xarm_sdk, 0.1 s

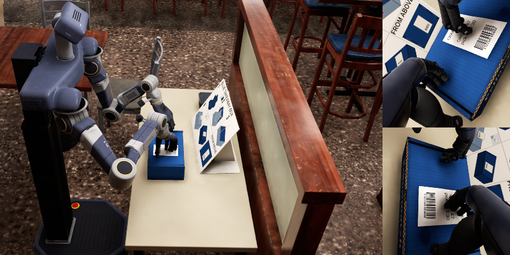R 426 -62 108, -9 -17 -98, 51 84 -19, 69, tips 15 6 125, 20 88 125, 3 92 125, -12 88 122, -28 90 109. L 408 106 105, -18 10 -98, -85 48 21, 65, tips 15 -6 125, 21 -86 125, 4 -87 125, -12 -88 122, -28 -90 109. Base. Camera 432 -1498 1362, 6 79 -61, 100 -3 7
right.set_servo_cartesian([426.0, -62.1, 107.9, -168.8, 0.6, 148.8])
right.set_gripper_position(608)
right.move_thumb(14.8, 6.5, 124.6)
right.move_index(20.0, 88.1, 125.2)
right.move_middle(3.3, 92.2, 125.3)
right.move_ring(-12.4, 87.8, 121.5)
right.move_little(-27.9, 89.5, 109.0)
left.set_servo_cartesian([408.2, 106.4, 105.5, 168.0, 0.0, -119.2])
left.set_gripper_position(577)
left.move_thumb(14.9, -6.3, 124.7)
left.move_index(21.3, -86.2, 124.8)
left.move_middle(4.0, -86.7, 124.7)
left.move_ring(-12.2, -87.9, 121.8)
left.move_little(-27.7, -89.7, 109.0)
base.move(0.0, 0.0, 0.0)

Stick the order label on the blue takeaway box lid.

right.set_servo_cartesian([404.4, -63.3, 100.5, -167.0, -0.1, 149.2])
right.set_gripper_position(590)
right.move_thumb(14.9, 6.4, 124.6)
right.move_index(20.8, 87.6, 125.3)
right.move_middle(5.3, 88.2, 127.3)
right.move_ring(-12.5, 88.0, 121.6)
right.move_little(-28.0, 89.5, 109.0)
left.set_servo_cartesian([407.8, 105.8, 100.6, 166.9, 0.0, -119.0])
left.set_gripper_position(598)
left.move_thumb(15.0, -6.4, 124.7)
left.move_index(20.5, -88.7, 124.6)
left.move_middle(4.1, -88.2, 125.3)
left.move_ring(-12.2, -87.7, 122.1)
left.move_little(-27.6, -89.8, 109.4)
base.move(0.1, -0.1, 0.0)
